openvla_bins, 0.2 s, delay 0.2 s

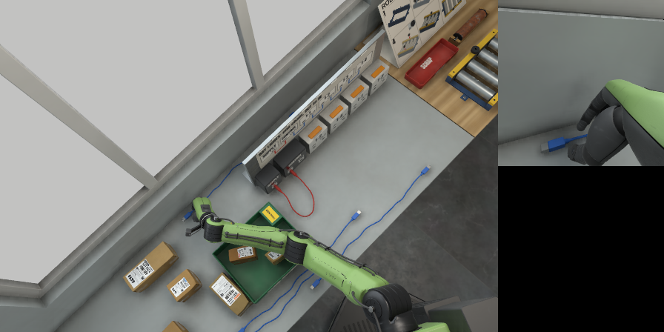R -208 176 1648, -34 32 88, -12 -95 30, 13, tips 15 27 125, 15 66 126, 6 43 74, -10 40 66. Base. Camera 1621, -15 -33 -93

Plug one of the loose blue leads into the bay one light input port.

116 132 141 131 120 109 34 128 128 128 128 128 128 128 128 128 128 128 128 128 128 128
